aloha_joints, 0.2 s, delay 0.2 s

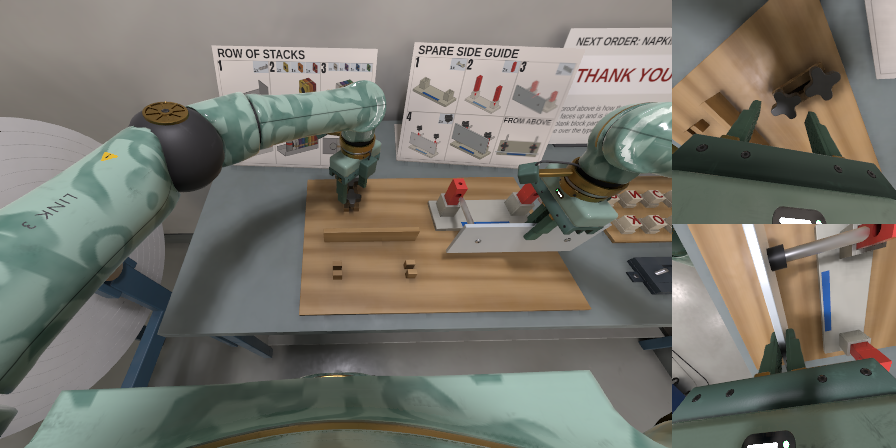R joints 101 80 -104 120 116 -98 -19, 376 -384 988, 0 0 -100, 100 -2 0, 8. L joints 90 -9 -102 48 122 -94 129, 535 -56 940, 0 1 -100, 69 -73 -1, 62. Torso joints 360. Base. Camera 130 -3 1385, 57 -2 -82, -3 -100 0
[1.579, -0.156, -1.779, 0.844, 2.121, -1.644, 2.255, 0.57, 1.760, 1.398, -1.816, 2.092, 2.030, -1.711, -0.337, 0.07, 0.360, 0.000, 0.000, 0.000]

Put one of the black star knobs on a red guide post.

[1.523, -0.192, -1.784, 0.753, 2.080, -1.608, 2.203, 0.57, 1.753, 1.383, -1.813, 2.075, 2.020, -1.698, -0.344, 0.00, 0.360, 0.000, 0.000, 0.000]
